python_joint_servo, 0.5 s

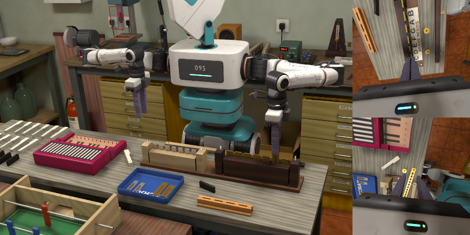R joints 106 59 -82 132 -69 100 -13, 310 -214 167, 0 0 -100, -100 1 0, 37. L joints 104 72 -92 104 -83 100 -57, 422 387 139, 1 0 -100, -100 0 -1, 3. Torso joints 309. Base. Camera 1779 690 906, -81 -41 -41, -42 91 -8
right.servo_j([1.857, 1.022, -1.434, 2.309, -1.203, 1.745, -0.230])
right.gripper.move(0.037)
left.servo_j([1.820, 1.256, -1.599, 1.818, -1.449, 1.749, -0.997])
left.gripper.move(0.003)
torso.move(0.309)
base.move(0.000, 0.000, 0.000)

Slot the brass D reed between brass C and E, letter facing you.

right.servo_j([1.789, 0.663, -1.529, 2.313, -1.320, 1.584, 0.088])
left.servo_j([1.793, 1.268, -1.664, 1.844, -1.483, 1.663, -0.993])
left.gripper.move(0.024)
